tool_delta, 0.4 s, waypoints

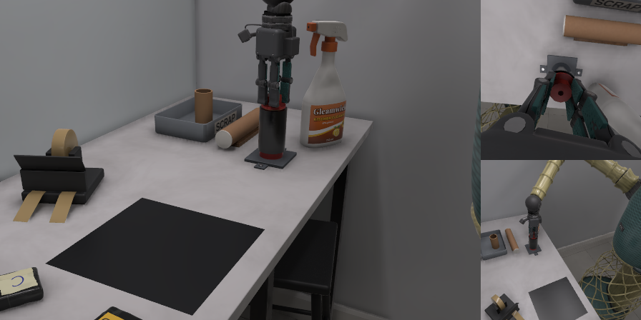R 80 289 1060, 1 100 -1, 59 0 80, 30. Base. Camera 440, 1 39 92, 100 -2 0

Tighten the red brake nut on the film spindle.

R500499499500500598490 B500500500
